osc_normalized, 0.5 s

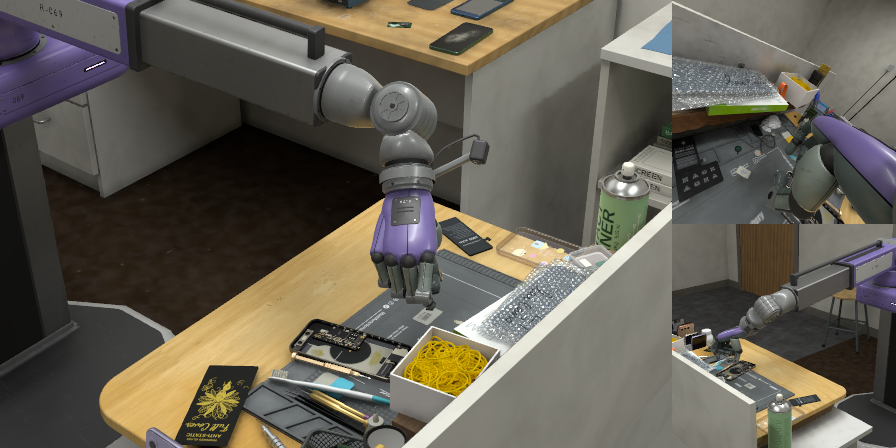R 903 -13 83, 22 0 -97, 47 -87 11, 10, tips 17 27 104, 18 68 105, 7 36 87, -9 32 78, -19 32 71. Camera 1519 -890 872, -55 64 -53, 77 64 -3

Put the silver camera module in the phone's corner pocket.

[0.183, 0.071, -0.293, 0.129, 0.077, 0.023, 0.79, 0.000, 0.000, 0.000, 0.000, 0.000, 0.000, 0.000, 0.000, 0.000, 0.000, 0.000, 0.000, 0.000, 0.000, 0.000]
